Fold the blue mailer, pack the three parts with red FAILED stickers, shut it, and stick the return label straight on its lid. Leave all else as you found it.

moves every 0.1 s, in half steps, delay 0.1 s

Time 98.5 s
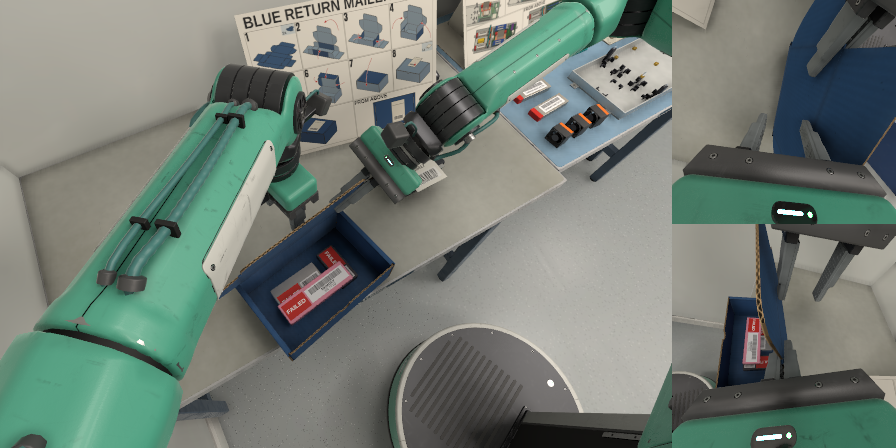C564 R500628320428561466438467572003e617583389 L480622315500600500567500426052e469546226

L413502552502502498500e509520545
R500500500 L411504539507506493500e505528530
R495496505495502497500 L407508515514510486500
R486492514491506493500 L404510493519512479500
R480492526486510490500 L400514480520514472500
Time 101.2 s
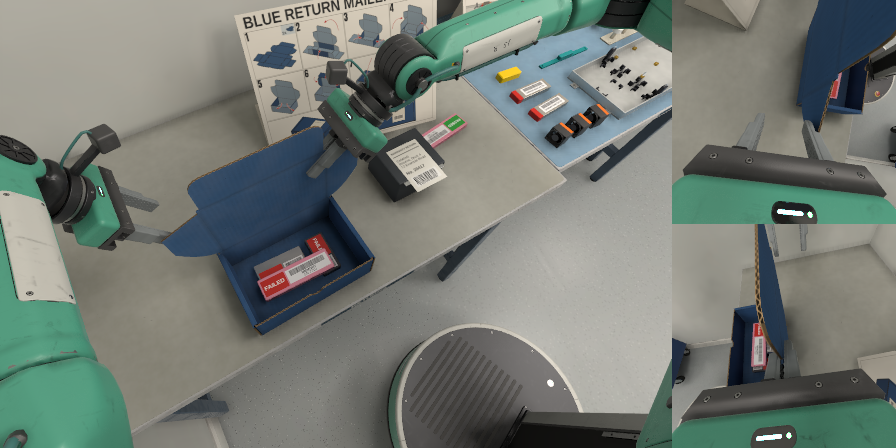C564 R489626335434564461449500586003e613578389 L433630312538590523552500414056e468567224

L550498472506500487500
L558498483509500482500
L562498496513500478500
R500496500 L564498506514500475500
L560496521516500473500
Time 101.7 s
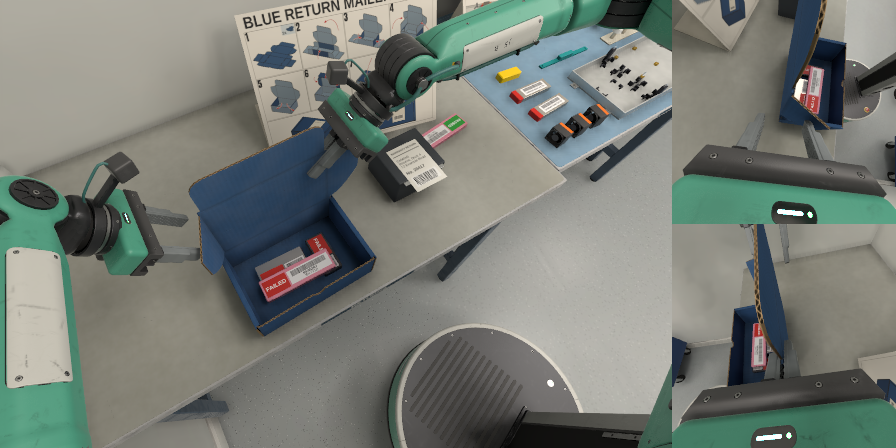C564 R489626335435564460448500586003e613579389 L447630309552579531552500414056e466572211

L554496532516500473500e505528517
L545498539515500477500
L535496539511500482500
L520498523
L509498509
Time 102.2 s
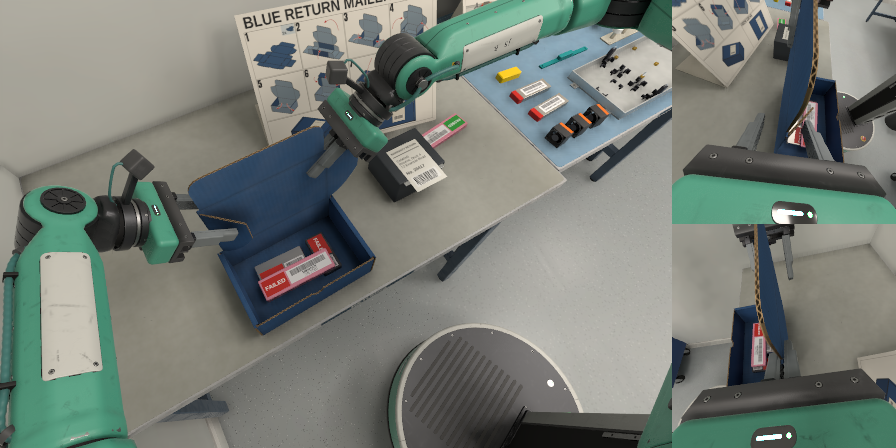C564 R489626336435565461449500586003e613578389 L457630317566565539551500414056e467578216

L504496499502498500500
hold
hold
hold
L508498499500500500493
L514498496
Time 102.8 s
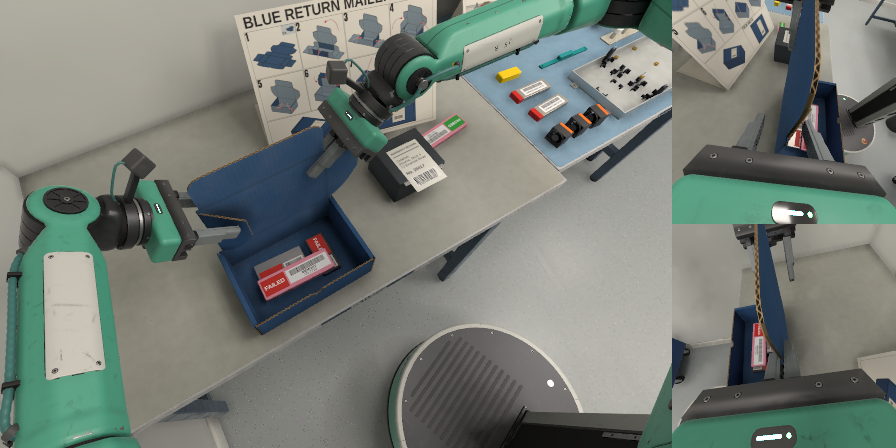C564 R489626335434565461449500586003e613578389 L457630317566564540552500414056e467578215

L512498496
L508498497500500500493
hold
L502498500500500500493
hold
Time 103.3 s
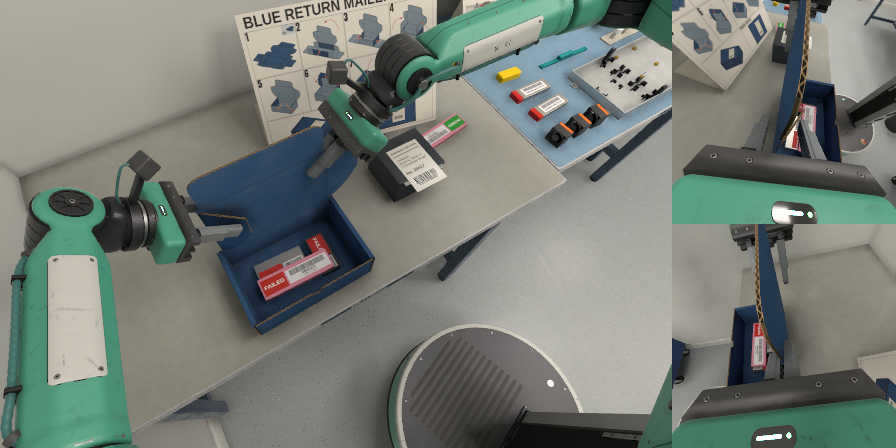C564 R489626335434565461449500586003e613578389 L459630317566564540551500414036e467579214

L502498500500500500493
hold
L504496497500500500493
hold
L502498500500498502493
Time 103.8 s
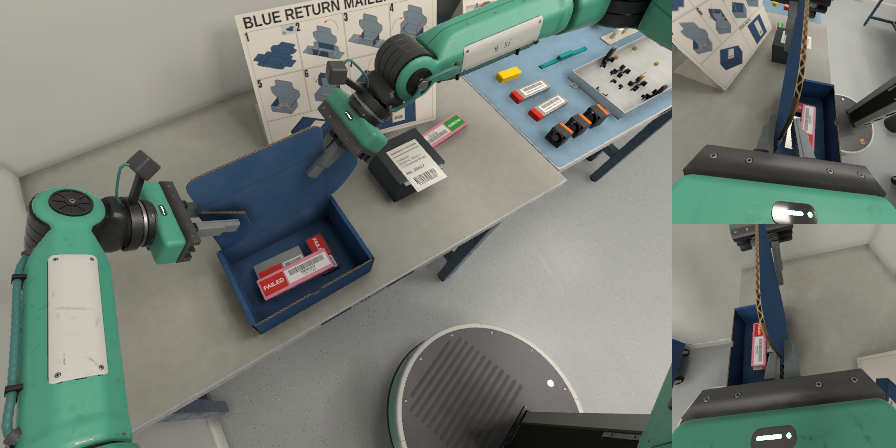C564 R489626335434564461449500586003e613578389 L459630316566564539551500414022e467579214

hold
L504498499500500500494
hold
L504498499500500500497
hold
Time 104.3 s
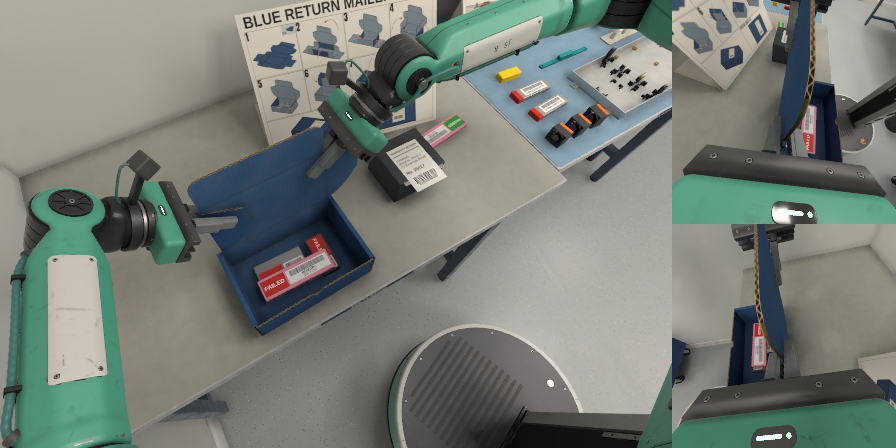C564 R489626335434564461448500586003e613579389 L459630317566564539551500414009e467579214

L504498499500500500497
hold
L504498499500498500500
hold
R502496500498504500540
R502498500500502500540
R504500499500500500540
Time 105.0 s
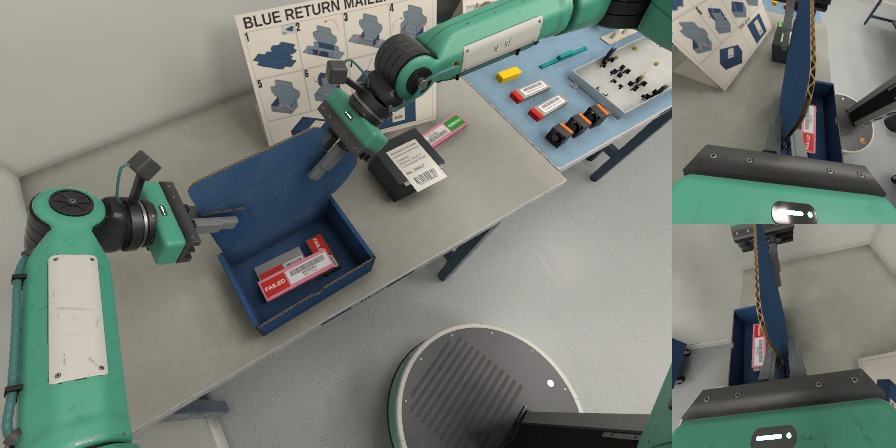C564 R489626335434564461449500586035e613578389 L459630316566564539551500414009e467579214

R504500499500500500521
hold
R518488509505500493500
R540474524511500482500
R561462537516498473500
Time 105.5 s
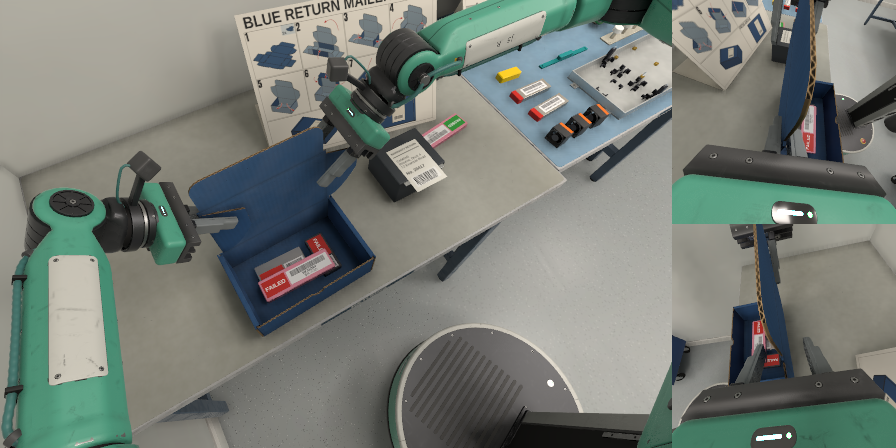C564 R493624338439570464449500586056e615574390 L459630316566564539551500414009e467579214

R574456545521498464500
R556466560521500464500
R520488576516500473500 L502496500
R501516569509500482500
R499538545506500489500e485508494
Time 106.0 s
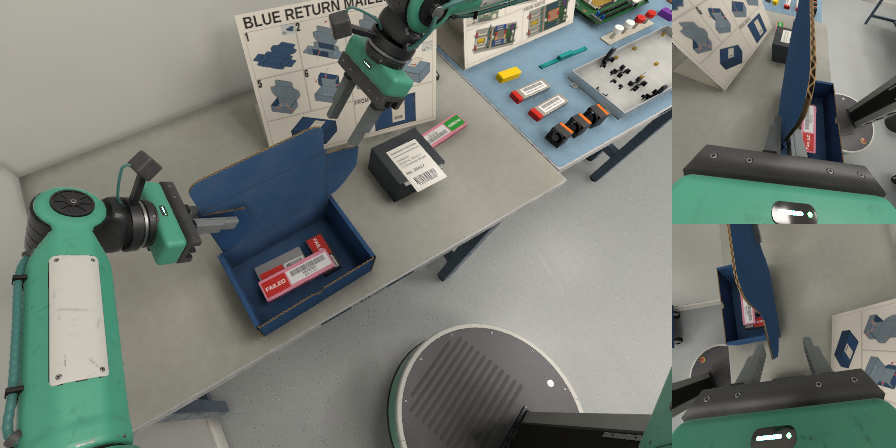C564 R503619355460588475448500586056e616563391 L459630316566564539551500414008e467579214

R505550519e489512496
R510548500502500498500e493520497
R515536481500500500500
R514516461499500504500
R508500450496500511500
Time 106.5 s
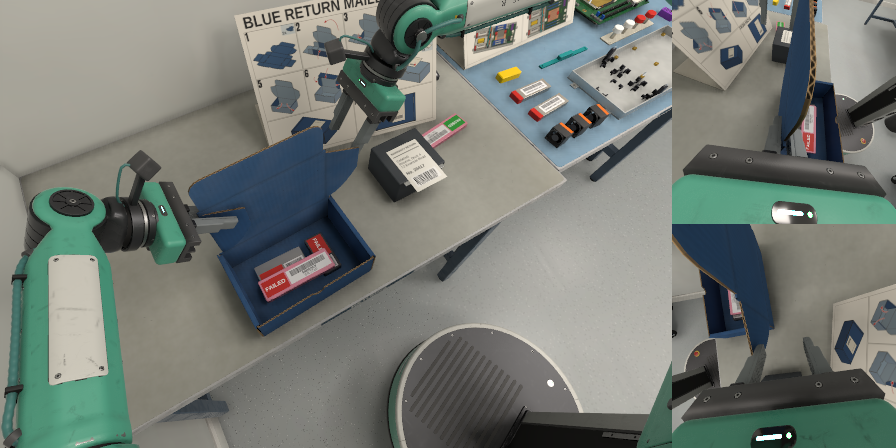C564 R505630354461589476448500586056e616566391 L459630317566564539551500414008e467579214

R499498445492500513500
R485498444489500518500
R471496444486500525500
R460496452484500527500
R452498465484502527500
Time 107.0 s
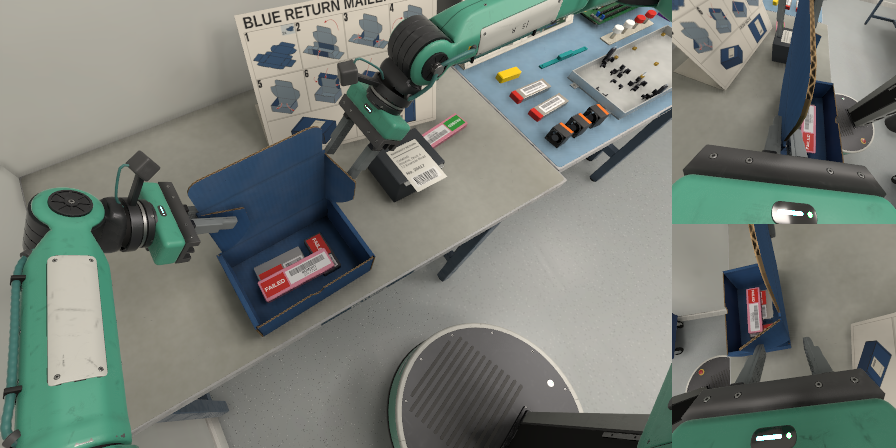C564 R498630339444575466448500585056e616573391 L459630316566564539551500414008e467579214

R450498478486502525500
R449498488487500522500
R463496494490500516500
R486498498
hold
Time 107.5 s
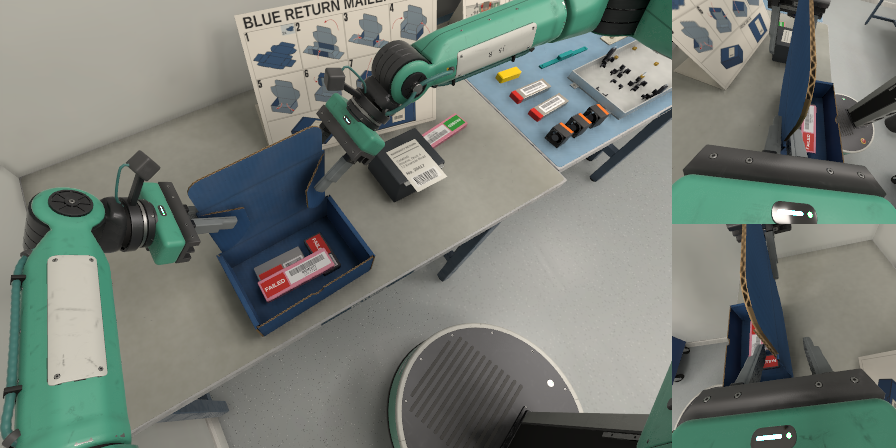C564 R488630336435564460448500585056e613582388 L459630317566564539552500414008e467579214

hold
R501498494500498500493
R498498490500496500500e485498494
R499500492500496500493
R503498493
R504498497500500500493
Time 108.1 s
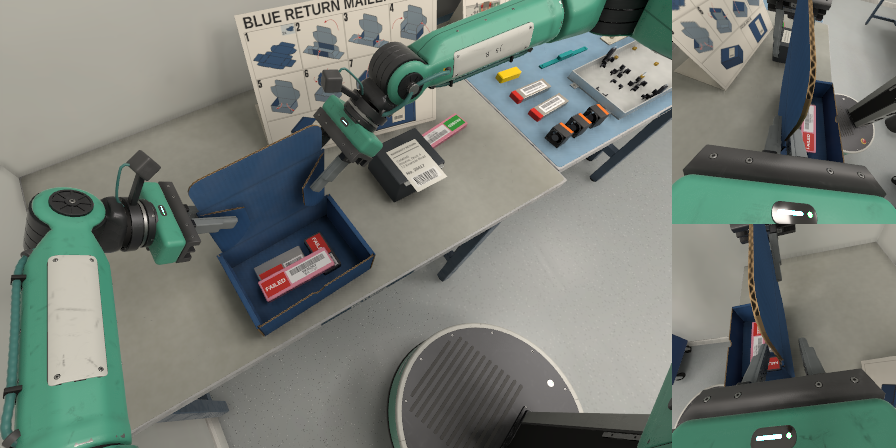C564 R488630335436564458446500584043e612581388 L459630317565564540552500414008e467579214

hold
R502498502500502502493
hold
R504498499500500500493
hold
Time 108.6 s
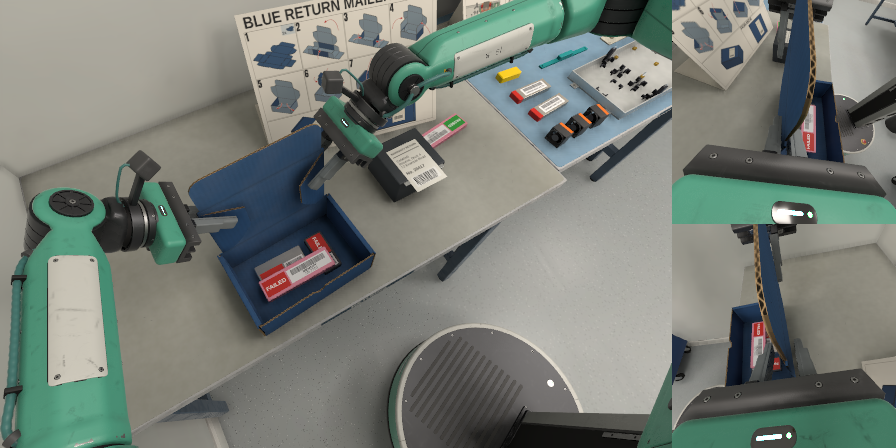C564 R488630335435564459446500584023e612581388 L459630317565564540552500415008e467579214

R502498500500500500493
hold
R504498499500500500494
L504496499500500500540
R504498499500502500497 L504496499500500500540
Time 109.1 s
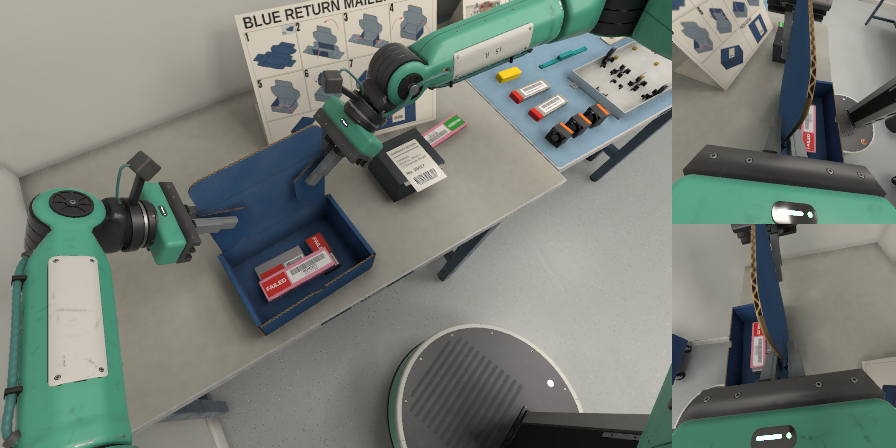C564 R488630335436564458446500584011e612581388 L459630317566564540552500414009e467579213

L502496500500500500531
R502498500500500500497 L502498500
hold
L496498501500498500500
L486498500498494502500
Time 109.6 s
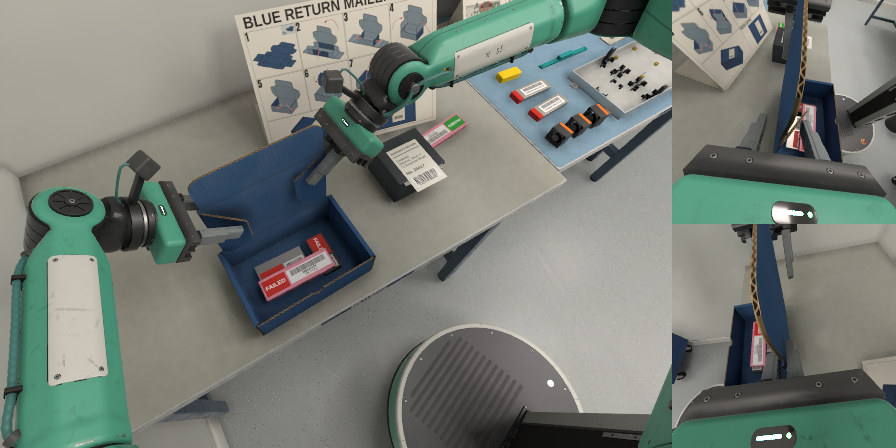C564 R488630335436564458446501584008e612581388 L459630317566564540552500414050e467579214

L457488483489494518500
L423474462477498536500e493442509
L414454469476500538500e496428527
L422440494477500536500
L445432523479500532500
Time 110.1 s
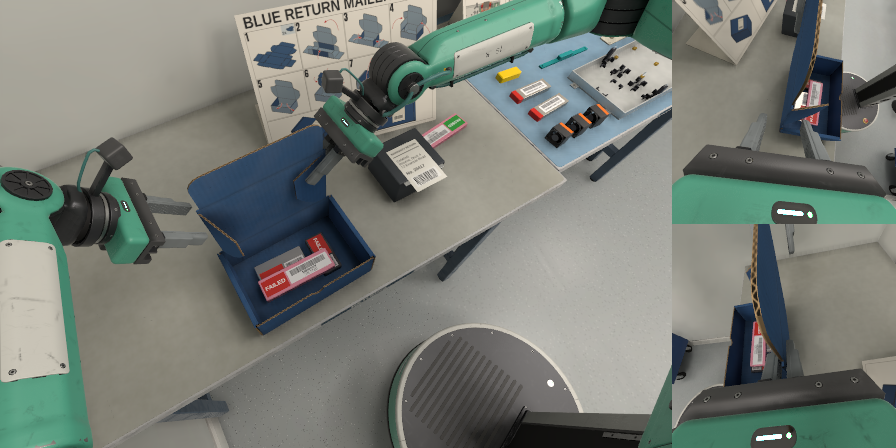C564 R488630335436564458446500584008e612581388 L442623311547583530554500416050e466565218

L470426543480500529500
L515436554479500534500
L560450557476500538500e519436554
L590468556475500536500e523440553
L600482555481500531500e525452555
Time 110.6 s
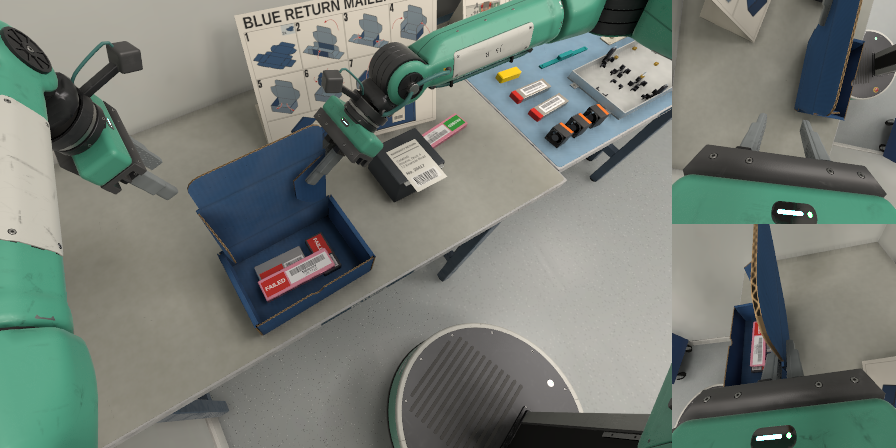C564 R488630335436564458446500584008e612581388 L444607324518598511554500416050e471548233

L601492551486500525500e525468557
L598496543489500518500e525480555
L584502505493500509500e509488519
L563508462496500503500e492490473
L543528440e483504458
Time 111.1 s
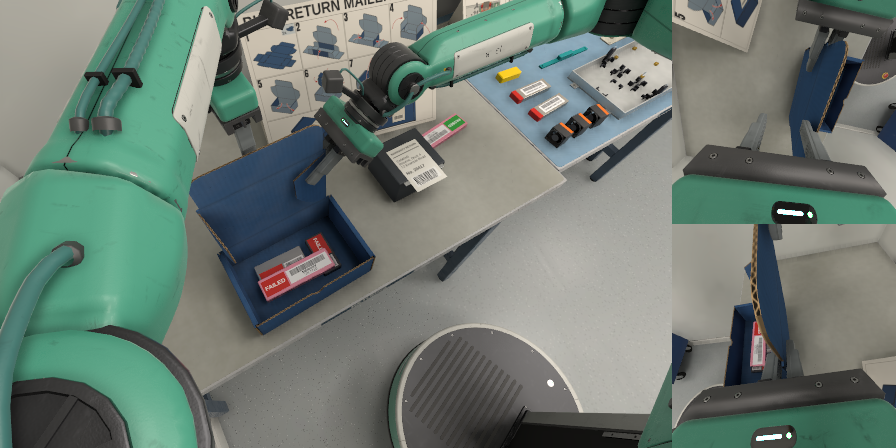C564 R488630335436564458446500584008e612581388 L468606333499600500554500416049e474541238

R498498500 L538552445e484518462
L530570459
L522572472
L516550483500500498500
L506522489
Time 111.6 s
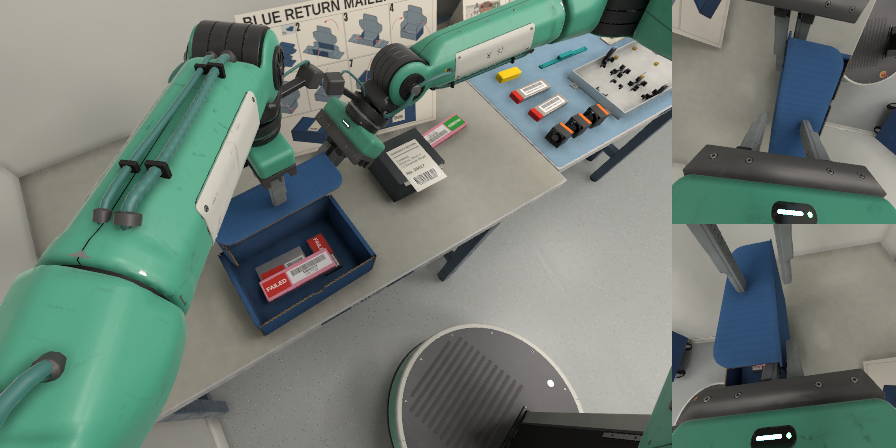C564 R489630334436564458445500584008e612581388 L476620322500600500554500416050e470546231

L501508494
hold
R500498502500504500522
hold
R500498500
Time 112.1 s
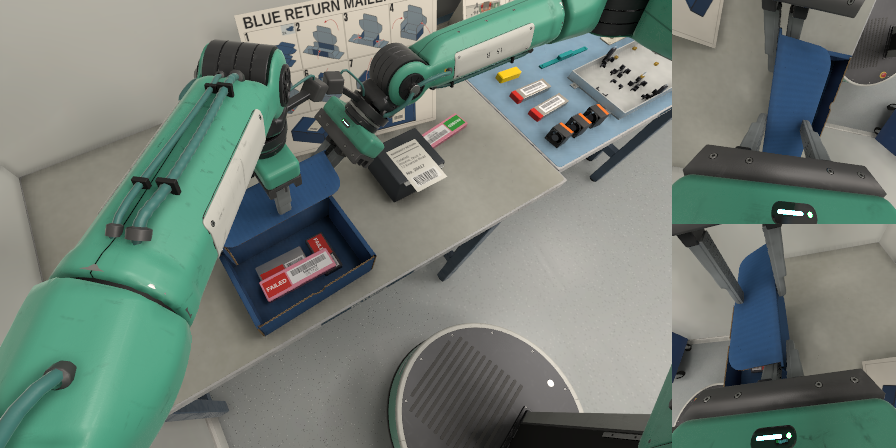C564 R488630335436564459446500584027e612581388 L477621321500600500554500416050e470546230

hold
hold
R504498499
R511498504
R527498514505500493500
R542498524510500484500 L500502498
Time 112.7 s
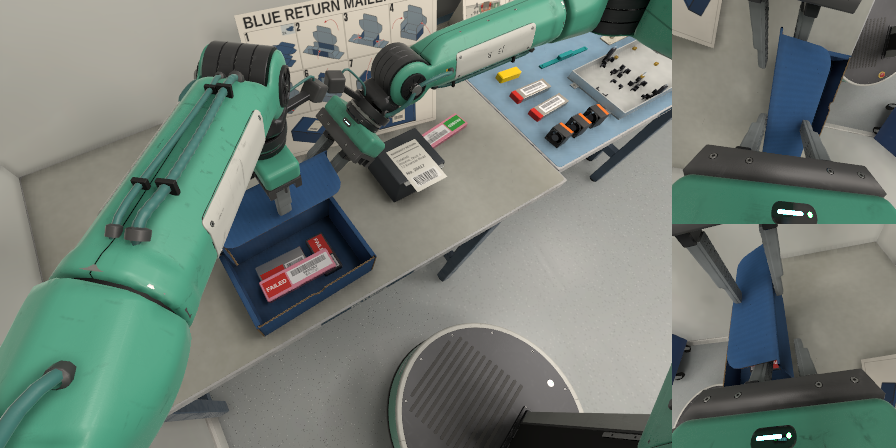C564 R490630336436565459446500584030e614580389 L477621321500600500554500416050e470546230

R561498537518502471500 L508512485
R581500548524502460500 L520524471
R579498538513506466500 L528534457507502505500
R564500518491516479500 L529540453516502510500e488506449
R553504500467528493500 L527544455522500513500
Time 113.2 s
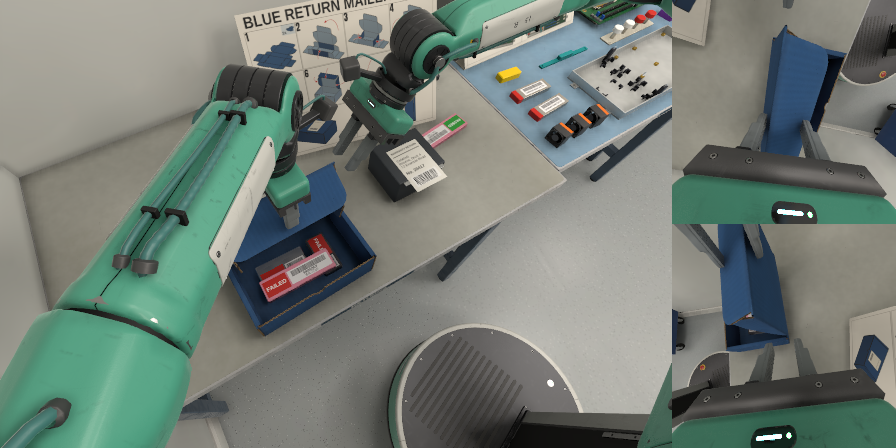C564 R507630345454584470450504587030e622570393 L481626315497600503553504416050e468547222

R547506488448540504500 L524548460525500514500
R542506485441544510500e586550508 L521552464525500514500
R536506486441542511500 L516554471525500514500
R533504489441542513500 L513552478523500515500
R535504488441542513500 L509548482522500513500
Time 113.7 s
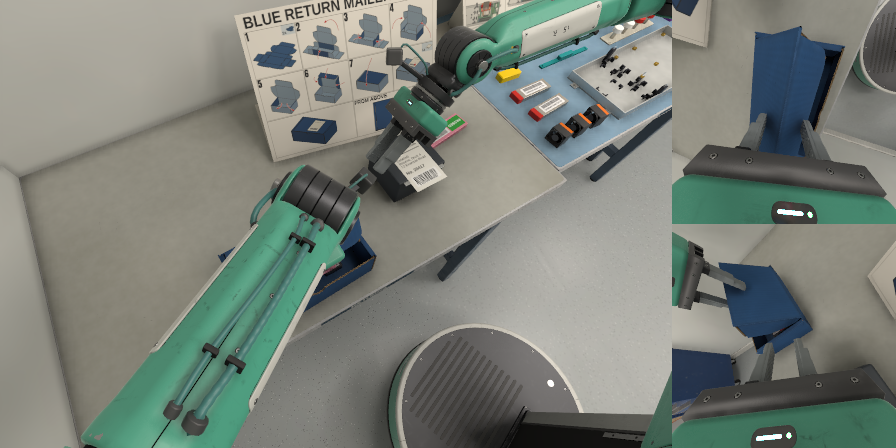C564 R519632343436561453482548586030e645583394 L487638305483595526551531420051e466553209

R541502487437548514500 L506542487520500511500
R544504487432554515500 L504536489513500508500
R547504490432554515500 L503530491509500505500
R548504494435554514500 L501524494505500503500
R546504495443552513500e545534481 L501518494491500495500
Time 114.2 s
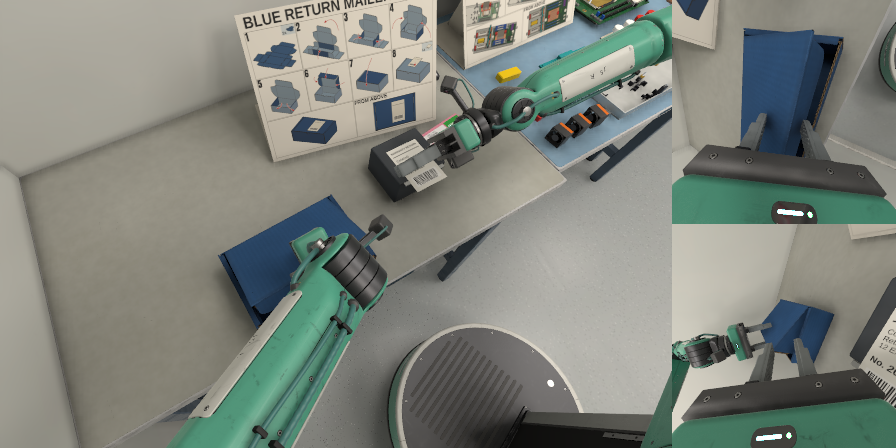C564 R531633340409523465506590544030e666592390 L489647302475589539547546425051e465561204

R546506497451550512500e541546475 L503514491477500485500
R546508499459546511500e529540477 L503512491469500481500
R543506501467544507500 L501512492464500477500
R541506504474540502500 L501514494462500476500
R539508504480538501500 L501514494462500476500
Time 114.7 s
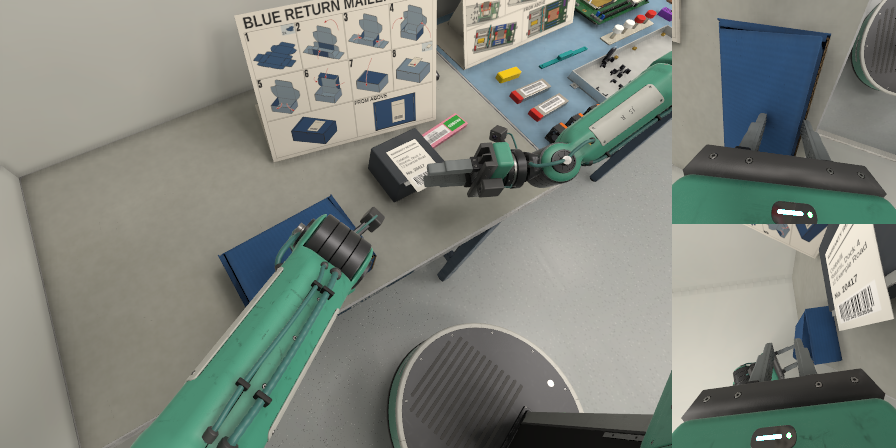C564 R544635341400508504508600500030e674602385 L490650300489598517552520417050e466557214

R545508503486542498500e502522489 L501512494464500477500e507502554
R553510504489546492500e499536482 L501512496468500479500
R552524506492546489500e498550476 L501512496477500485500
R546540509494540491500e494550475 L502514498489500494500
R528528508497526496500 L500510498
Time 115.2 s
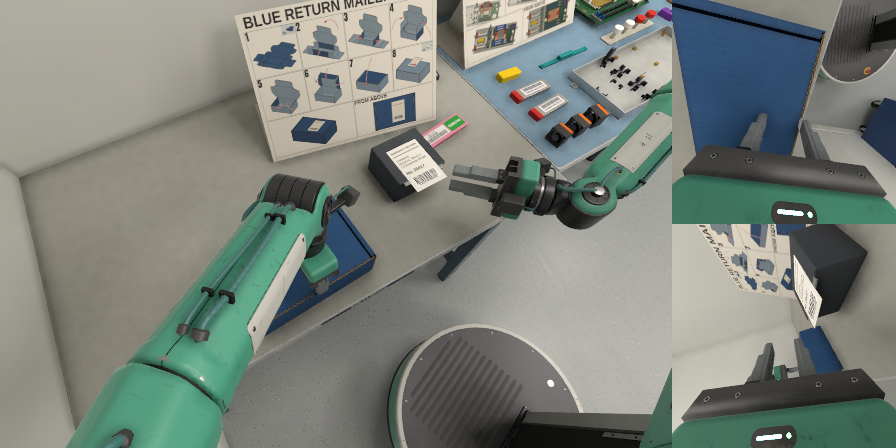C564 R557640343410516541511598484030e675612379 L491654300507599489553487416050e467559224

R511512502 L502510498
R500500500500502500500 L500502498
L500492500
R500498498 L480472529502500502500
L456450568507500505500e510480539
